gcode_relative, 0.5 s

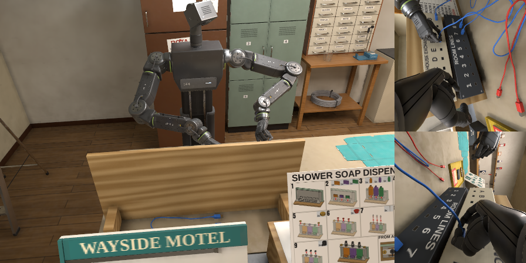R 596 54 193, 69 4 -72, 0 100 5, 0, tips 16 31 89, 16 46 91, 6 37 54, -8 34 49, -18 34 44. L 469 303 189, 56 47 -68, -64 77 0, 16, tips 14 -19 91, 14 -60 91, 5 -37 63, -8 -34 55, -18 -33 50. Base. Camera 1601 -89 1019, -84 4 -54, 7 100 -4

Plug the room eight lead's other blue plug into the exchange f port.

T1 G91 G1 X-1.0 Y-0.1 Z0.1 A0.0 B0.0 C0.0 S0.5
T1 M100 (thumb) -0.3 -1.0 0.5
T1 M100 (middle) 0.0 1.0 -1.3
T1 M100 (ring) -0.9 1.8 -1.5
T1 M100 (little) -0.2 1.0 -0.9
T2 G91 G1 X0.3 Y-1.3 Z-1.3 A-0.3 B0.2 C0.0 S16.3
